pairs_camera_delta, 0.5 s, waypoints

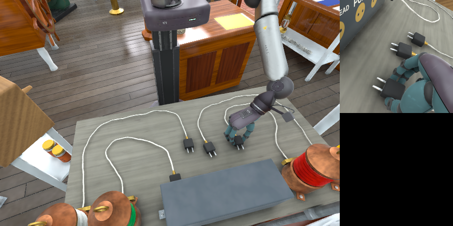R 266 105 673, 7 79 61, -99 14 -7, 27, tips 16 26 124, 24 68 125, 5 68 125, -10 40 62, -21 40 55. Base. Camera 1477, -4 -62 -78

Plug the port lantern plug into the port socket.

position x=-58 y=+6 z=-60 rotation rx=+0.0 ry=-0.7 rz=-1.0 grip=-15 thumb thumb_x=+5 thumb_y=+39 thumb_z=-18 index index_x=-3 index_y=-22 index_z=-8 middle middle_x=+0 middle_y=-21 middle_z=-10 ring ring_x=+0 ring_y=+1 ring_z=-4 little little_x=+0 little_y=+1 little_z=-4 | base forward=+0 left=+0 turn_left=+0.0
